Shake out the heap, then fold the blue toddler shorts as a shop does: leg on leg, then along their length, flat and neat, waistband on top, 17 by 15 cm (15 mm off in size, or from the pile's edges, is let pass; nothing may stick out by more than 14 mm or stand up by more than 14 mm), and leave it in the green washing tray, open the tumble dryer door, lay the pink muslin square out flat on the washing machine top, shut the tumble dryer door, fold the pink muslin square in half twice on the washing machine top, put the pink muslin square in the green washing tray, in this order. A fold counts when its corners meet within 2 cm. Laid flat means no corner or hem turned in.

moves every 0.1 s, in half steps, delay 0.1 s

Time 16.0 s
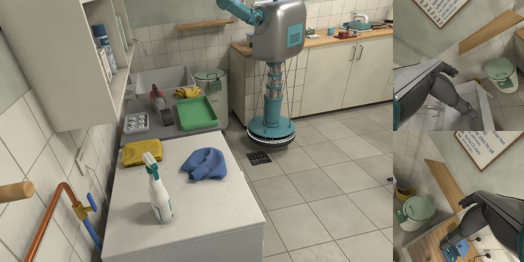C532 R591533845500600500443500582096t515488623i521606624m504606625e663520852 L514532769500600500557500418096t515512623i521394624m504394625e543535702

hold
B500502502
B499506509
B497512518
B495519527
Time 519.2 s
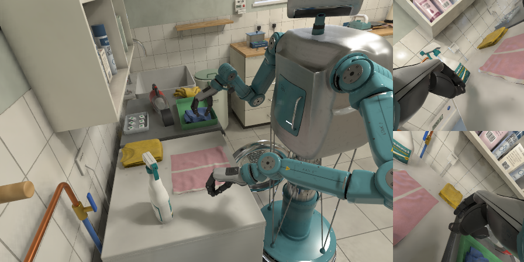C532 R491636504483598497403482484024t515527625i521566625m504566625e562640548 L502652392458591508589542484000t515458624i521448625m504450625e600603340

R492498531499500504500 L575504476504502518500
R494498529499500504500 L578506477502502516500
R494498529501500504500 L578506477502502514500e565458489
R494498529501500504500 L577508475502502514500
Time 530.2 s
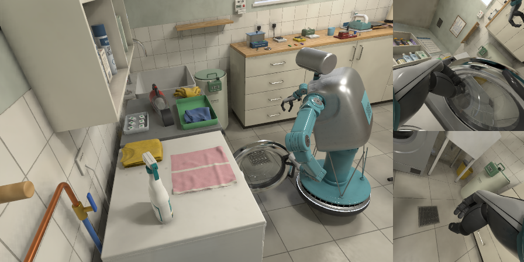C532 R662747692501600499419501558024t515527625i521566625m504566625e747725662 L609747531463571559539570440000t514458624i521448626m504450625e599671478

L510502511500498502500
L513500520
L514500528500498500500
L513500537502496500500
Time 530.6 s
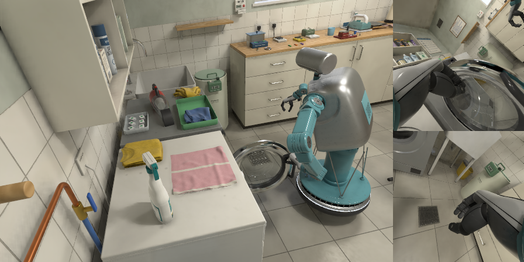C532 R662747692501600499419501558024t515527625i521566625m504566625e747725662 L611747535461571559539571441000t514458624i522448626m504450625e601673477

L512500543
L510500545500498500500
L506500546500498500500
L504500546500496500500
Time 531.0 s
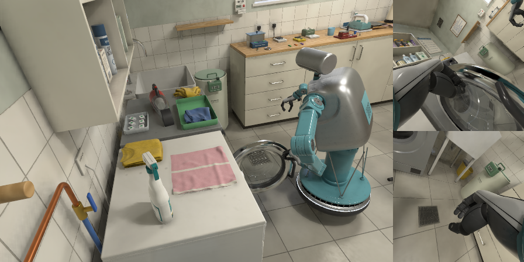C532 R662747692501600499419501558024t515527625i521566625m504566625e747725662 L613747544460570558540571442000t514458624i522448626m504450625e605676475

L502500548500496500500
L502500548
L502500548500498500500
L500500546500496500500t501497499
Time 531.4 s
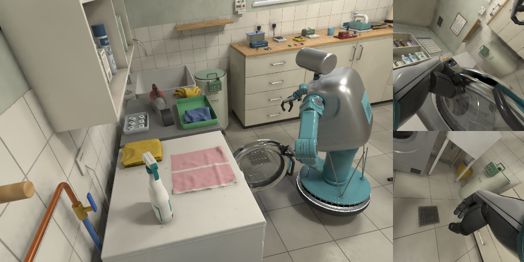C532 R662748692501600499419501558024t515527625i521566625m504566625e747725662 L613748554458570557541571443000t514458624i522449625m504450625e610681474

L498498547
L496500547500498500500
L496500545500496500500
L496500545
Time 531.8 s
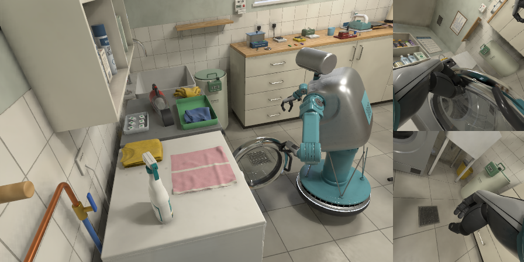C532 R662748692501600499419502558024t515527625i521566625m504566625e747725662 L613748564456570556543571444000t514458624i522448625m504450625e615687474

L496500547500498498500
L494500547500498498500
L492500545500496500500
L490500544
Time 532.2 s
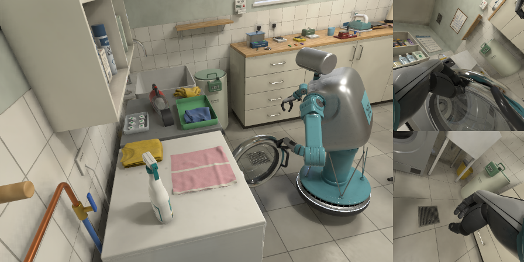C532 R662748692501600499419502558024t515527625i521566625m504566625e747725662 L611747574455571555545571445000t514458624i522449625m504450625e621695475

L490500544500498500500
L488500546502496500500
L488500546
L486500544500498500500i500502499
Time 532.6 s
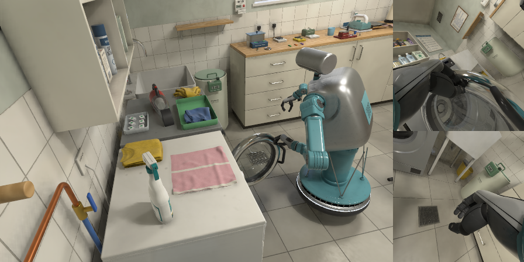C532 R662748692501600499419502558024t515527625i521566625m504566625e747725662 L609748583453570554546571447000t514458624i522448625m504450625e626703479

L486498542500496500500
L484498545
L482500545500498500500
L482500543500496500500
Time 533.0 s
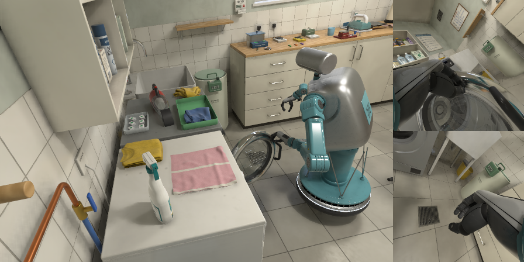C532 R662748692501600499419502558024t515527625i521566625m504566625e747725662 L605747593452570553547571448000t515458624i522448625m504450625e630712484

L481500541
L479500541500496500500
L477500541
L477500539500498498500
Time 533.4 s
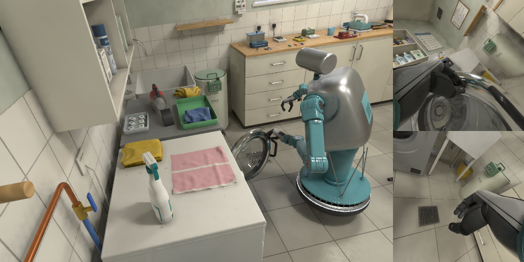C532 R662748692501600499419502558024t515527625i521566625m504566625e747725662 L601747601451570552548571449000t515458624i522448625m504450625e633720492

L477500539500496498500
L475500540500496500500
L475500540
L473500538500498500500e485522538
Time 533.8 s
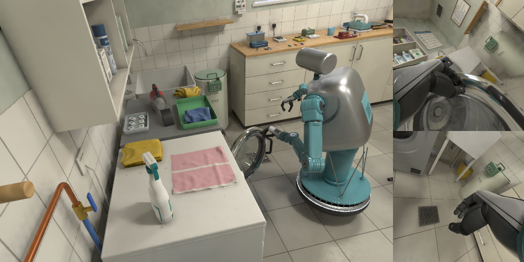C532 R662748692501600499419502558024t515527625i521566625m504566625e747725662 L596748610450570550550571450000t515458624i522448625m504451625e632726500

L473500536500496500500e485522540
L473500536500496500500e485520540
L471500536500496500500
L468498535
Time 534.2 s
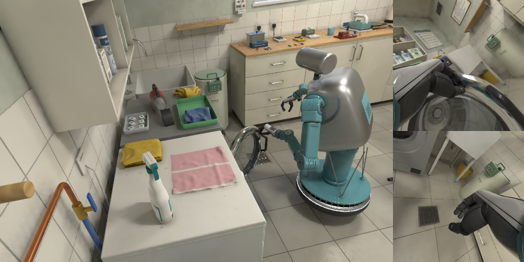C532 R662747692501600499419501558024t515527625i521566625m504566625e747724662 L590747617448570549551571452000t515458624i522448625m504451625e629730508

L468500533500496500500
L468500533
L468500533500496500500
L466500533
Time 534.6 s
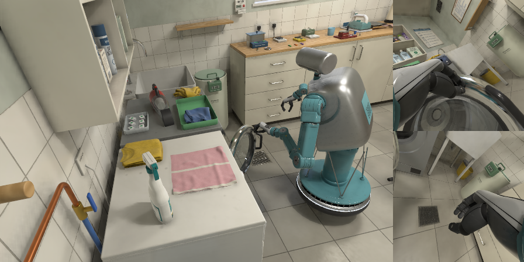C532 R662748692501600499419502558024t515527625i521566625m504566625e747724662 L583748624447570548552571453000t515458624i522448625m504451625e627733516

L466500531500496500500
L464500529e475506536
L464500529500496498500
L463500527
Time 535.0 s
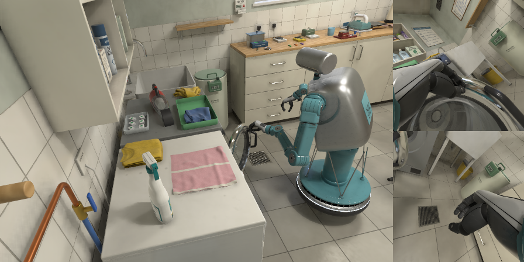C532 R662748692501600499419502558024t515527625i521566625m504566625e747725662 L575748631446570546554571454000t515458624i522448625m504451625e622735524

L463498527500496500500
L461498525
L461500525500496500500
L461500523
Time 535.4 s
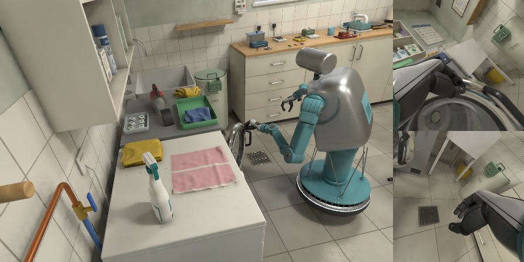C532 R662748692501600499419501558024t515527625i521566625m504566625e747725662 L567747636445570545555571456000t515458624i522448625m504451625e619735531

L461500523500496500500e476496530
L459500522
L459500522500496500500
L458498520
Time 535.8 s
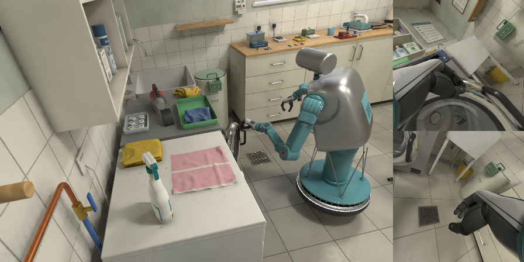C532 R662748692501600499419501558024t515527625i521566625m504566625e747725662 L559748641444570543556571457000t515458624i522448625m504451625e614735538

L458500520500496500500
L458500518
L456500516500496500500
L455500514
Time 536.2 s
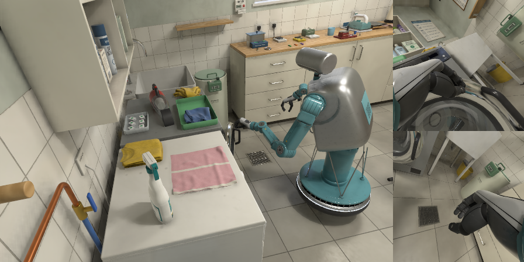C532 R662748692501600499419502558024t515527625i521566625m504566625e747725662 L550748645443570542557571459000t515458624i522448625m504451625e610733544

L455500514500496500500
L455498514e475486524
L455498512500496500500e475486522
L455500510
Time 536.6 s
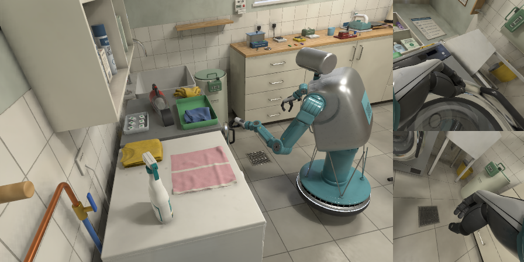C532 R662748692501600499419501558024t515527625i521566625m504566625e747725662 L540747648442570540558571460000t515458624i522448625m504451625e606731549

L455502510500496500500
L455500508
L457498508500498500500
L458500506500496500500
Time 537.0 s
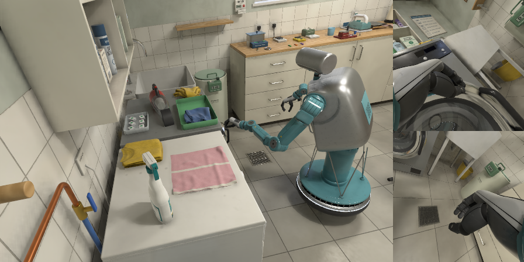C532 R662748692501600499419502558024t515527625i521566625m504566625e747725662 L531747649441570539559571461000t515458624i522448625m504450625e602728554

L464500505
L474500503500498500500
L482500500
L490500499
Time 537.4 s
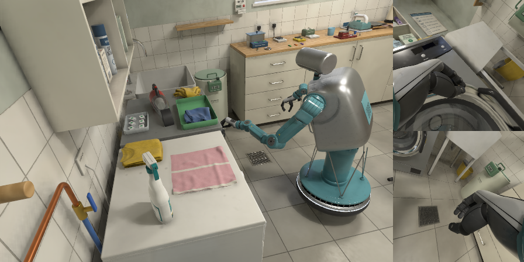C532 R662748692501600499419501558024t515527625i521566625m504566625e747725662 L525748650440570538559571462000t515458624i522448625m504450625e600726557

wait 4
L500500500
hold
L498500500
hold
L500500500
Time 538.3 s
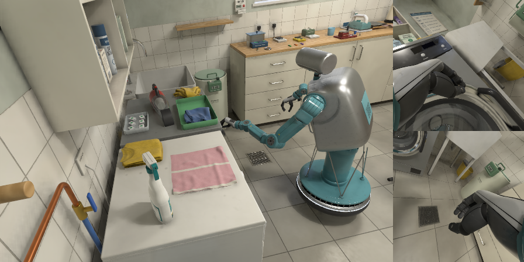C532 R662748692501600499419502558024t515527625i521566625m504566625e747725662 L524747650440570538559571462000t515458624i522448625m504450625e600726557

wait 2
L496500501
L492500501500498500500
L490500501
L490500499
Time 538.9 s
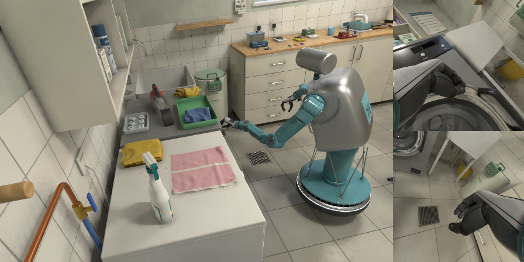C532 R662748692501600499419502558024t515527625i521566625m504566625e747725662 L523748650440570538560571463000t515458624i522448625m504451625e599726558

L490498499
L490498499
L490500501
L490500501500498500500
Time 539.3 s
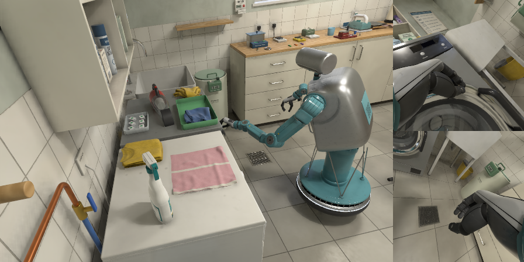C532 R662748692501600499419501558024t515527625i521566625m504566625e747725662 L521747650440570538560571463000t515458624i522448625m504450625e598725559

L492500501
L492500499
L490500499
L490498499
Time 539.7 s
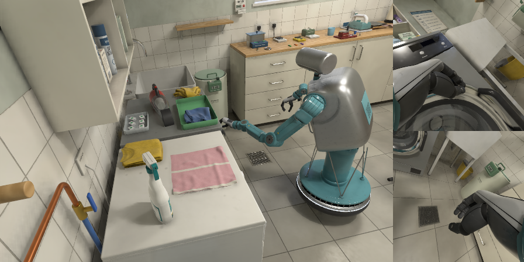C532 R662748692501600499419502558024t515527625i521566625m504566625e747725662 L519747650439570537560571463000t515458624i522448625m504450625e598724560

L490498501
L490500499500498498500
L490500499
L492500499
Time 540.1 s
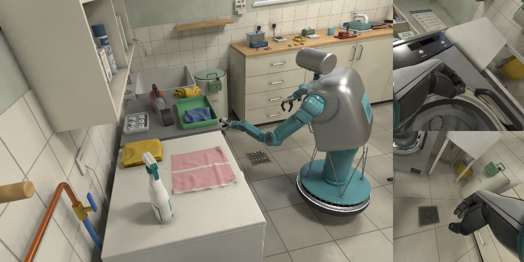C532 R662748692501600499419502558024t515527625i521566625m504566625e747725662 L517747650440571537561571464000t515458624i522448625m504450625e597723561

L492500501
L490500501
L490500499
L490500499
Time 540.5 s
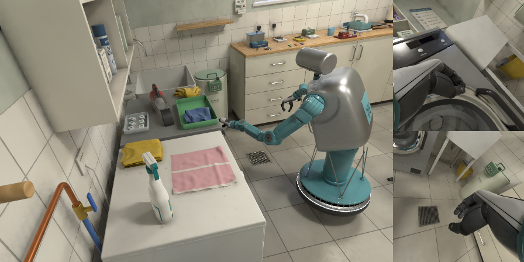C532 R662748692501600499419502558024t515527625i521566625m504566625e747725662 L515747650440571537561571464000t515458624i522448625m504450625e596722562

L490500499500498500500
L492500501
L490500499
L488502498t500497499m500499500
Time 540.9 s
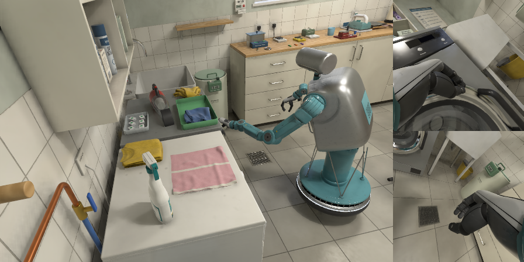C532 R662748692501600499419501558024t515527625i521566625m504566625e747725662 L514747650439571536561571464000t515458624i522448625m504452625e596722563

L486502498
L483502496498498500500
L481504496
L479504495
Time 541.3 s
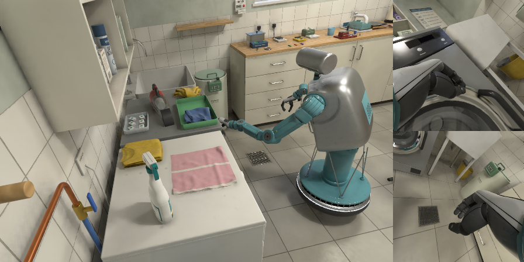C532 R662748692501600499419501558024t515527625i521566625m504566625e747725662 L513747651439570536561571464000t515459624i522448625m504456622e595721564

L477504493
L475506491t500497498m499492503
L473506492m499491504
L500504500500500500500
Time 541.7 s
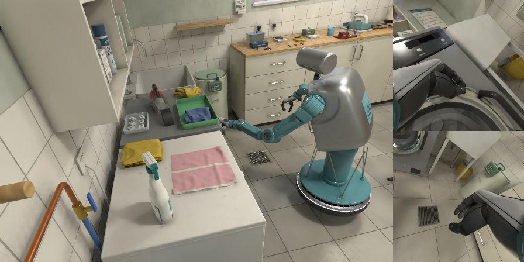C532 R662747692501600499419501558024t515527625i521566625m504566625e747725662 L512746651438570536560571464000t516459624i522449625m505461619e595720564

hold
hold
Lm499492504
hold
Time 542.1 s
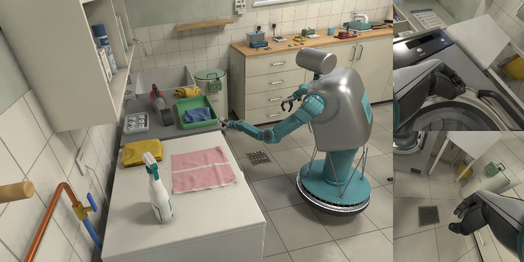C532 R662748692501600499419501558024t515527625i521566625m504566625e747725662 L512747651438570536560571464000t516458623i522448625m505458621e596721564

hold
R494502501503500504500 L497500496
R488502500505500507500 L503500495t500498499
R475500495510500513500 L521500493
R462496489512498516500 L543500488
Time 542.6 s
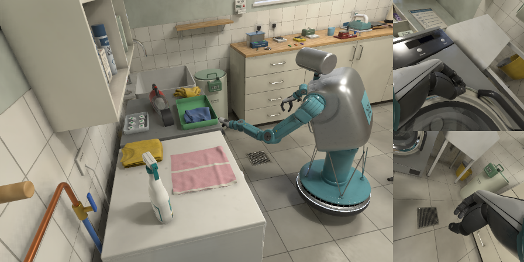C532 R660748692497600501419497558024t515527625i521566625m504566625e747726659 L513747651438570536560571464000t516458623i522448625m504454622e596722562

R452494486515498518500 L564502483500500498500
R446492487515500520500 L572500478497502496500
R449494485515500520500 L573496470495504493500e521524443
R455494482513500520500 L570494464495504491500e514518438
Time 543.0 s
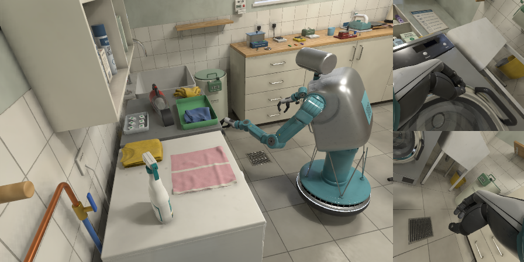C532 R649746689484598511420480557024t515527624i521566625m504566625e742730653 L526747647440572536561570463000t515459623i522448625m504450625e602728552

R461494481513500518500 L571494458495504491500m500501500e514514438
R465494482510500515500 L569494456495504491500
R467492482510500513500 L567492455495504493500
R467492482508500513500 L566492453495502493500
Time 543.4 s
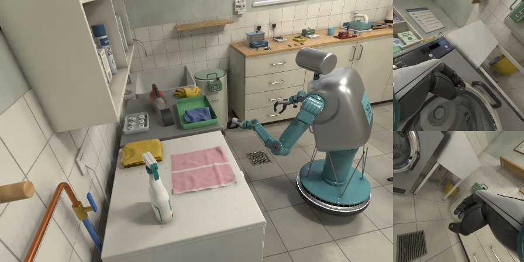C532 R641745686472594519423466554024t515527625i521566625m504566625e739732646 L541745638446577535565564459000t515459623i522448625m504451625e606731540

R467494480508500511500 L564492451495502493500
R467494480508500511500 L564492453495502495500e519502445
R467494482508500511500 L564492453495502495500
R469494482508500511500e486506490 L564492451497502494500
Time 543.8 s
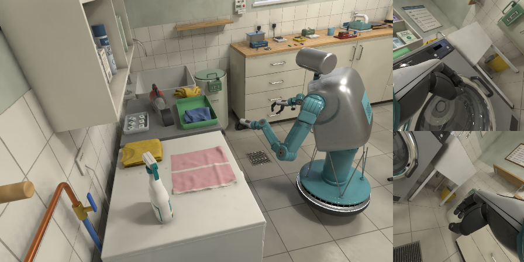C532 R634743682465590525427457552024t515527625i521566625m504566625e734734639 L555743628450580533566560455000t515459623i522448625m504451625e611732528

R469494482507500509500e488504504 L566492451497502494500
R469494482507498509500e489504510 L564492453497502494500t501497500
R472494484505500509500e487504506 L559492458497502494500
R476496487505500507500e488504504 L549496463495502497500
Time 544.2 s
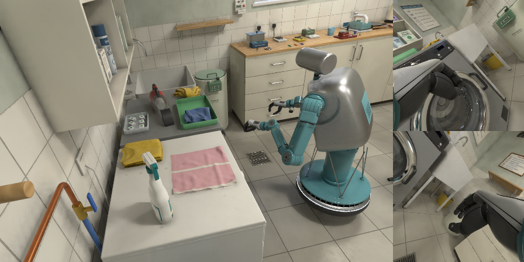C532 R627742679459586529429449550024t515527625i521566625m504566625e732735640 L569742618454583532568556453000t515459623i522448625m504451625e617732518

R480496489503500506500e491502505 L536496471497500496500
R487496492503500504500e495500507 L526496480i499503499m501500500
R494498497 L513498490
L506500497498500500500
